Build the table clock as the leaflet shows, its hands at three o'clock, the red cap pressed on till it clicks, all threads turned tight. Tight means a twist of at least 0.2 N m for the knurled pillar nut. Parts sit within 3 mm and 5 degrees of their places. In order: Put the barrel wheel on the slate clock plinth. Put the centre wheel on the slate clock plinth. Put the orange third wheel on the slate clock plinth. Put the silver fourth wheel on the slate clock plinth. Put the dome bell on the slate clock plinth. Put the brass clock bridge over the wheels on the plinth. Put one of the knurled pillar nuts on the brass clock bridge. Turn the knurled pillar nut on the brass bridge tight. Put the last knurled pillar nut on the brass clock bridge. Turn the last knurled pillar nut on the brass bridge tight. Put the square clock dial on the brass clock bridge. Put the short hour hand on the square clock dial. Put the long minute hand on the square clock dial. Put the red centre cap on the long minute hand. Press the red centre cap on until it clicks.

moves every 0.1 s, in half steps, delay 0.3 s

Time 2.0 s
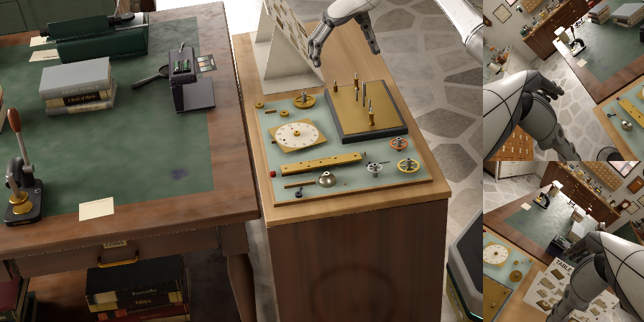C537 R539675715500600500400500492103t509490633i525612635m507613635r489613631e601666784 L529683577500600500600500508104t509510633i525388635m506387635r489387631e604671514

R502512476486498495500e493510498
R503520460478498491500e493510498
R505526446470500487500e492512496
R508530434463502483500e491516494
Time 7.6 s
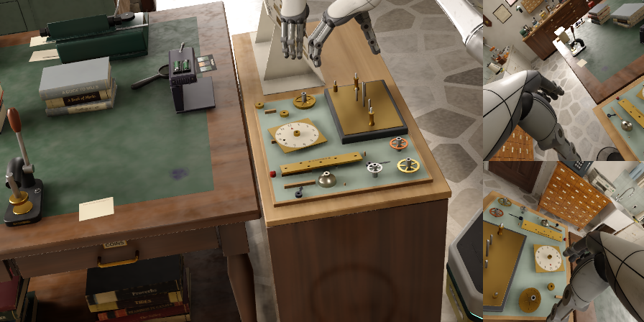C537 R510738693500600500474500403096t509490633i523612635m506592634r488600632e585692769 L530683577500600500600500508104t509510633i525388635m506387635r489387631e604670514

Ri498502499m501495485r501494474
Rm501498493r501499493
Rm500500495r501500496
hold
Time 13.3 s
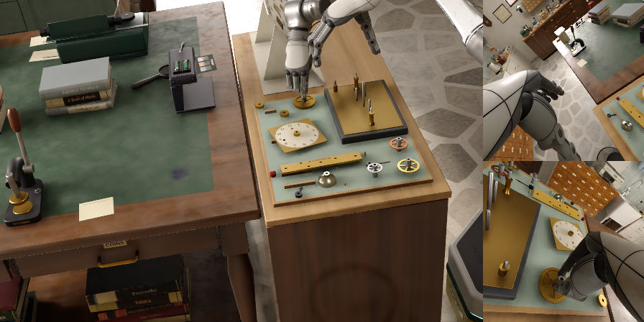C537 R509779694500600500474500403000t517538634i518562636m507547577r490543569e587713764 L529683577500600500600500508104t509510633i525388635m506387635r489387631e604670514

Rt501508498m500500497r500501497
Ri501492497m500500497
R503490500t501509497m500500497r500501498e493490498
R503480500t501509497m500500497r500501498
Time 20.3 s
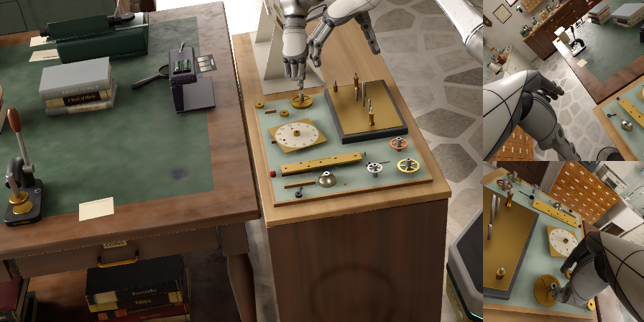C537 R507770695501600500477500403016t515528634i516573636m507547580r490544571e585710763 L529683577500600500600500508104t509510633i525388635m506387635r489387631e604670514

hold
R507512492
R512524486
R512530489
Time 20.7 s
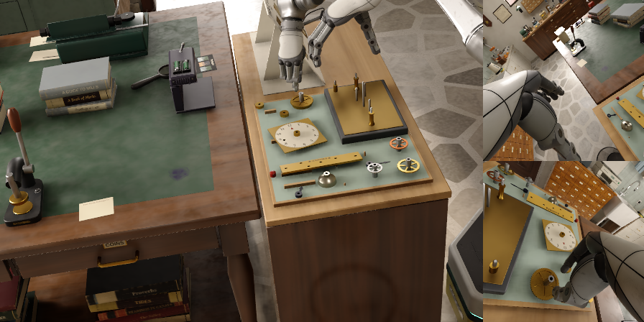C537 R505771696500600500474500403015t515529634i516573635m507547580r490544571e585710763 L530683577500600500600500508104t509510633i525388635m506387635r489387631e604670514

R506528495501500502500
R503516498
hold
R503498500500500500500
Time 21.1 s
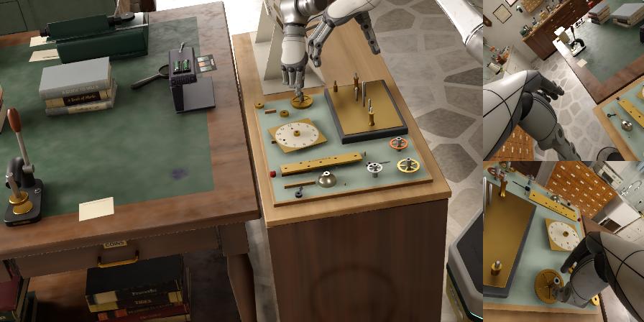C537 R507777694500600500474500403015t515529634i516573635m507547580r490544571e586713762 L529683577500600500600500508104t509510633i525388635m506387635r489387631e604670514

hold
R501498502
R501500502
R501502502
Rt500503500i500496500
hold
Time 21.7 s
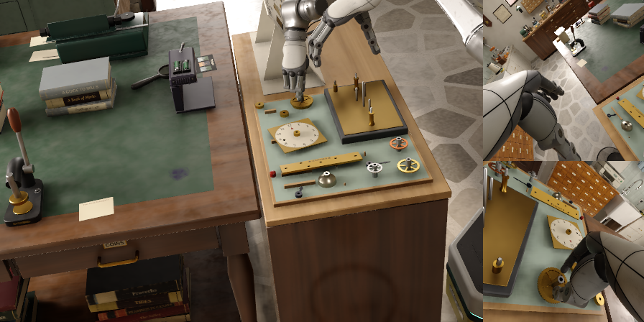C537 R507779694500600500474500403015t515529634i516573635m507547580r490544571e586714762 L530683577500600500600500508104t509510633i525388635m506387635r489387631e604670514

R503498500t500503500
Rt500503500i500496500
hold
Rt500503500i500496500
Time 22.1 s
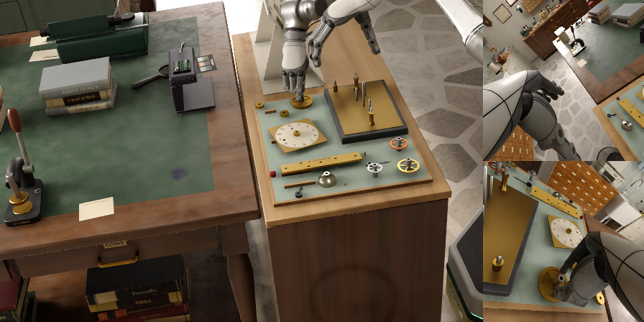C537 R507779694500600500474500403011t515531634i516570636m507547580r490544571e586714762 L530683577500600500600500508104t509510633i525388635m506387635r489387631e604670514

Rt501503500i501496500
Ri501496500
Rt500503500i500496500
Rt500503500i500496500
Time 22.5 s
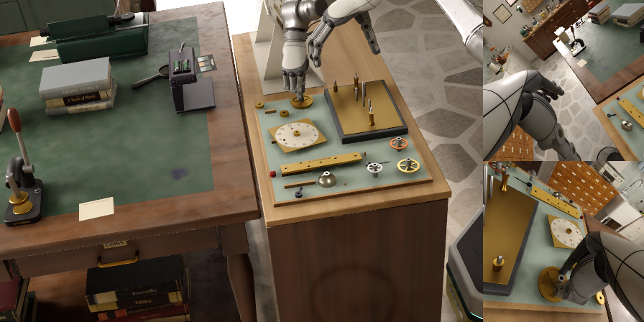C537 R507779695500600500474500403005t516535634i517566636m507547580r490544571e586714762 L530683577500600500600500508104t509510633i525388635m506387635r489387631e604670514

Ri500501500
Ri501496498
Rt501505498i501491497m500500497r500500498
Rt501506498i501490497r500500497
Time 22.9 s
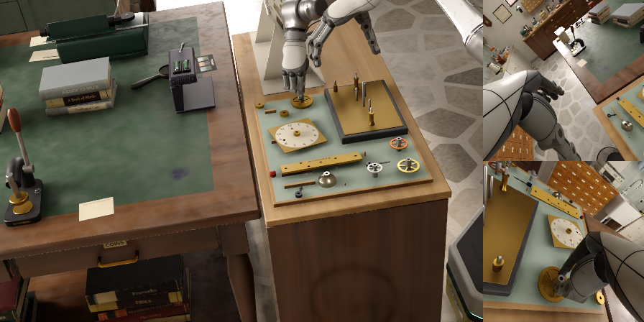C537 R507779695500600500474500403002t516537634i517563636m507547580r490544571e586714762 L530683577500600500600500508104t509510633i525388635m506387635r489387631e604670514

Rt501507498m500500496r500500497
Rm500500497r500500497
R503494500t500508498m500500497r500500497
R503488500t500508498m500500497r500500497
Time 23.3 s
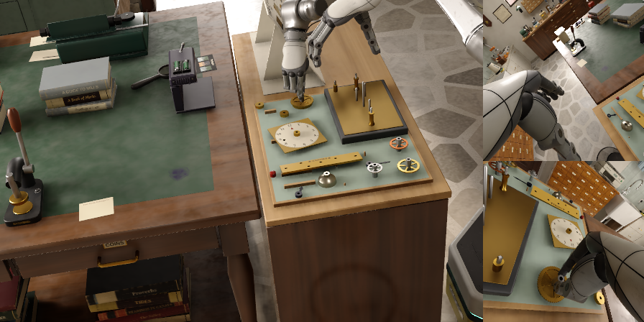C537 R507779695500600500474500403001t516537634i517561635m507547578r490544569e586714762 L529683577500600500600500508104t509510633i525388635m506387635r489387631e604670514

R502484499
R502484499499500498500t500508498m500500497r500501497
R503486500e492490496
Rt500508498m500500497r500501497
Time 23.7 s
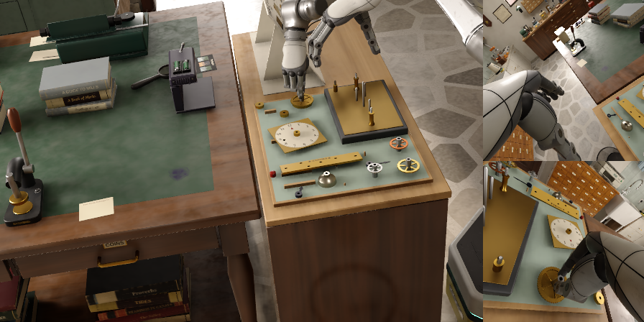C537 R507778695500600500474500403001t516537634i517561635m507547574r490544565e586713763 L529683577500600500600500508104t509510633i525388635m506387635r489387631e604670514

hold
Rt500508498m500500497r499501498
hold
R502496499
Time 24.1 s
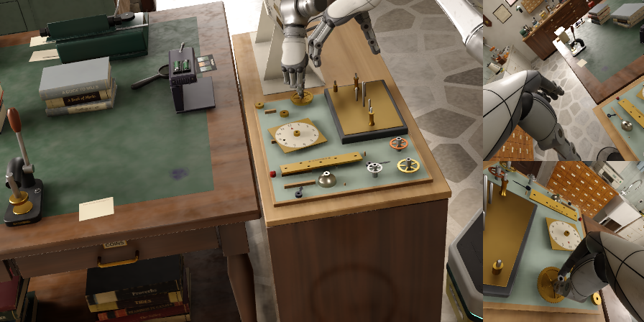C537 R507776695500600500474500403001t516537634i517561635m507547571r490545562e585712763 L530683577500600500600500508104t509510633i525388635m506387635r489387631e604670514

Rt500508497m500501499r500501500
hold
hold
hold
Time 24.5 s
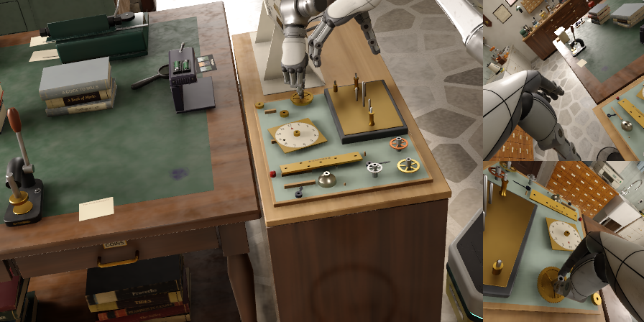C537 R507776695501600500474500403001t516537634i517561635m507547569r489546560e585712763 L529683577500600500600500508104t509510633i525388635m506387635r489387631e604670514

hold
hold
hold
hold
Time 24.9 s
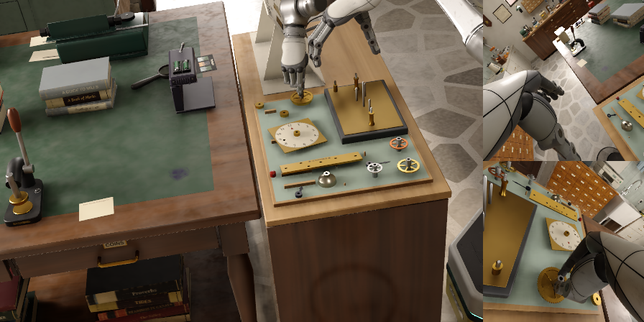C537 R507776695501600500474500403001t516537634i517561635m507548568r489547561e585712763 L529683577500600500600500508104t509510633i525388635m506387635r489387631e604670514

hold
R503484500501498502500
R503468500500496500500
R503442500500490500500
R503420500500484500500
R502402499500480500500
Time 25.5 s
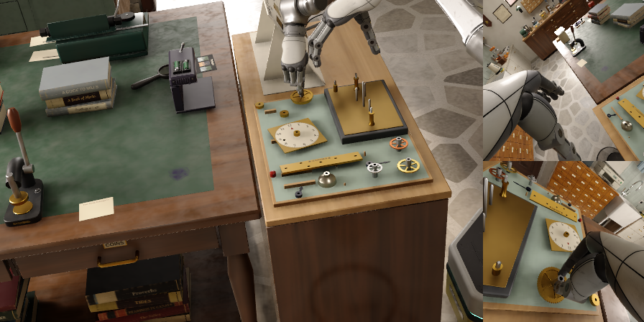C537 R507773695500600500476500403001t516537634i517561635m507548568r489547561e585710763 L529683577500600500600500508104t509510633i525388635m506387635r489387631e604670514

R503396498499476498500
R503392498500476497500e471444484
R506392498502476499500
R516392491500476500500
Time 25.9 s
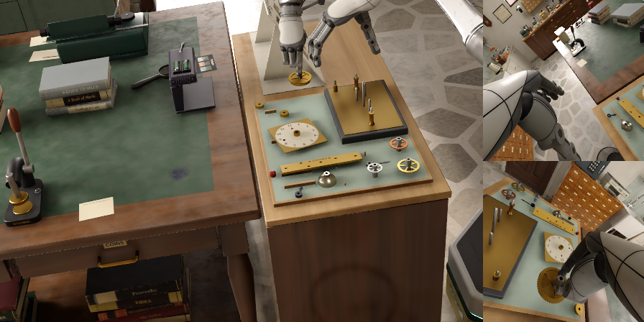C537 R507754694500600500490500400001t516537634i517561635m507548568r489547561e582701764 L530683577500600500600500508104t509510633i525388635m506387635r489387631e604670514

R529398481499476498500
R543410471500476497500
R556420461500476497500
R568434454500476497500e494470495
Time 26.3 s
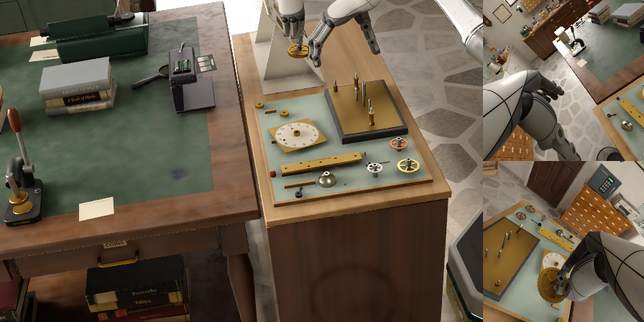C537 R510731692500600500508500400001t516537634i517561635m507548568r489547561e579690762 L529683577500600500600500508104t509510633i525388635m506387635r489387631e604670514

R576444448499476498500
R580448446499476498500
R580450446500476497500
R580450446500476497500
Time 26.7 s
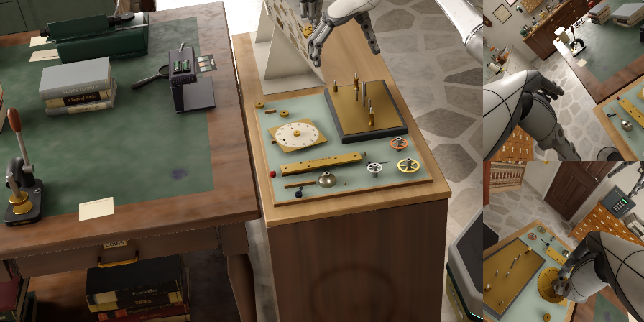C537 R524717683500600500526500403001t516537634i517561635m507548568r489547561e578684762 L529683577500600500600500508104t509510633i525388635m506387635r489387631e604670514

R578456444499476498500
R580474443499476498500
R578502447500476497500e483504473
R557544463500476497500e489526481
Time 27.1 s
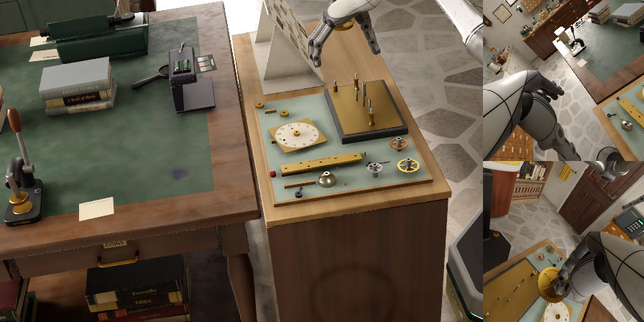C537 R541707671500600501543501410001t516537634i517561635m507548568r489547561e575680759 L529683577500600500600500508104t509510633i525388635m506387635r489387631e604670514

R531580482498478497500e494548485
R512600493498478497500
R504602499499476498500
R503602500500476500500
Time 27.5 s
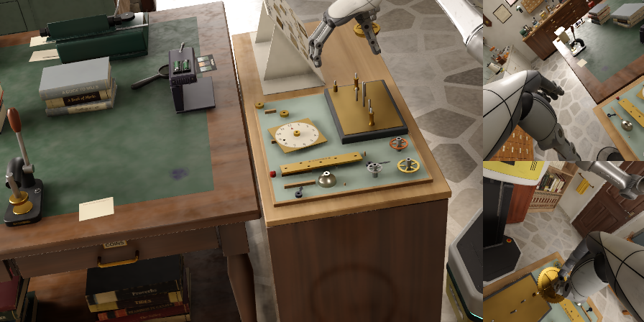C537 R553715662501600501558500419001t516537634i517561635m507548568r489547561e573685755 L530683577500600500600500508104t509510633i525388635m506387635r489387631e604670514

R503602500500476500500
R504600502500476500500
R504596502501478502500
R503582500501482502500
